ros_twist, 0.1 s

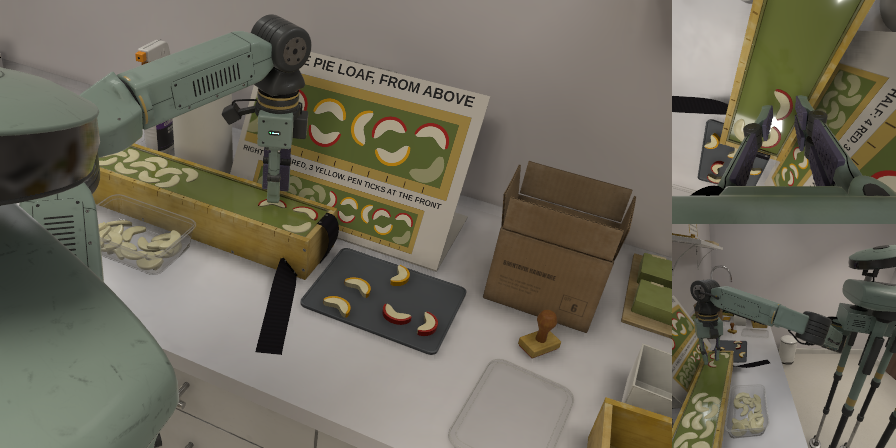R 729 287 109, 0 1 -100, 75 66 0, 29. Base. Camera 48 -428 723, 63 53 -57, 68 -73 8

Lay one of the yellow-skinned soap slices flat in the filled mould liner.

twist: {linear: {x: 0.029, y: -0.191, z: 0.063}, angular: {x: 0.00, y: -0.02, z: -0.48}}
gripper: {position: 0.033}
cmd_vel: {linear: {x: 0.000, y: 0.000}, angular: {z: 0.00}}
